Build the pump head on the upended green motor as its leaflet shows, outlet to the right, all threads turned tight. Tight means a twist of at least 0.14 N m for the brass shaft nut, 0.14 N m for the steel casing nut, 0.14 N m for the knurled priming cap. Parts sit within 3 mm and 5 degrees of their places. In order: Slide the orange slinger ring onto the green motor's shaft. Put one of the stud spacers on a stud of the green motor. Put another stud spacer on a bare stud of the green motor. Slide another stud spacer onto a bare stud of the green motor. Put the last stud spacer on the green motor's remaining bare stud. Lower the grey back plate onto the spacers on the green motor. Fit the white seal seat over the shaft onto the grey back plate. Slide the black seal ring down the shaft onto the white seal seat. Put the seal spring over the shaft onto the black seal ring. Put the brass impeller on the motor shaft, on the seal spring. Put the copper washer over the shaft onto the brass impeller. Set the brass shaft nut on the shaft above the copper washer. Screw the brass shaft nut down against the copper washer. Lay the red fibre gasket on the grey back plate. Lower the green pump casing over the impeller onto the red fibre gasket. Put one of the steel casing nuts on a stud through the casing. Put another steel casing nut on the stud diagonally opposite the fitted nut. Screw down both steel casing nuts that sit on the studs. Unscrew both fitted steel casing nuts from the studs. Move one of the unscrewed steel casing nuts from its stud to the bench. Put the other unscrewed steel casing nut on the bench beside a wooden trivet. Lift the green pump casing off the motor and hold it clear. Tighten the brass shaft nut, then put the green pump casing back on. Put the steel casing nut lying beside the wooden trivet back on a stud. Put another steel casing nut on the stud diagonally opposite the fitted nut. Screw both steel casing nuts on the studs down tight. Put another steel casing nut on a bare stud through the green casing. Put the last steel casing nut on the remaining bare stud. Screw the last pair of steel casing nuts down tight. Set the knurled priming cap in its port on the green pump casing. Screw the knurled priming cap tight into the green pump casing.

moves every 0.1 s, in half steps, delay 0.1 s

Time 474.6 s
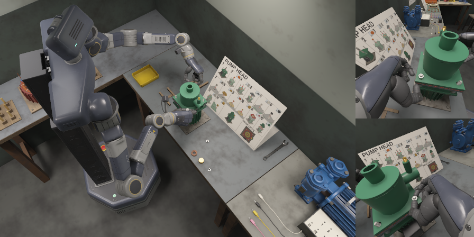C558 R501820465518565574597500477002t516535606i518559609m506545563r490542556l478542551e439799360 L507819503475582448411501545013t518473606i518434608m506456574r490460566l479461560e424791563

R500502500500504500500
hold
R500502500500504500500
hold
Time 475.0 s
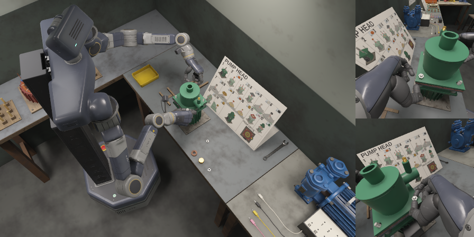C558 R501820465519565574597500475002t516535606i518559609m506545563r490542556l478542551e438800361 L507819503475582448411501545013t518473606i518434608m506456574r490460566l479461560e424791563

R500502500500504500500
hold
R500502500500504500500
Rt505525483i506474478r500501499
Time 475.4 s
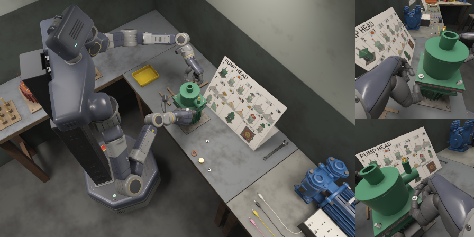C558 R501820465520565574597500474002t516535606i518559609m506545563r490542556l478542551e438801361 L507819503475582448411501545013t518473606i518434608m506456574r490460566l479461560e424791563

hold
hold
Rt503514493i503485491 L476496516503494499500
Rt499500500i500499500 L450494532504488500500e443510529
Rt500498500i500501500 L435492543507482499500e424512534
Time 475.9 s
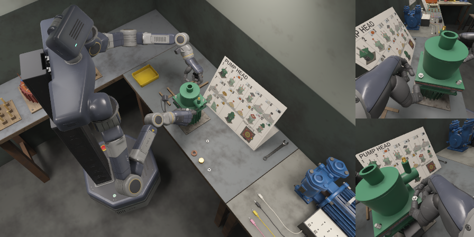C558 R501820465520564574596500473002t516535606i518559609m506545563r490543556l478542551e438801362 L504818505477583449409501542013t517473606i518434608m506456574r490460566l479461560e418792566

R499502497t500497500i500503500 L429492547507480499500e415516528
R496494477t500496500i500504500 L430496545507482499500
R492488456499500497500t500492500i499509499m500499503r500498502l500499501 L437502539506484500500
R500490452497492497500t501495501m500499507r500497504l501497503 L458514524504490500500
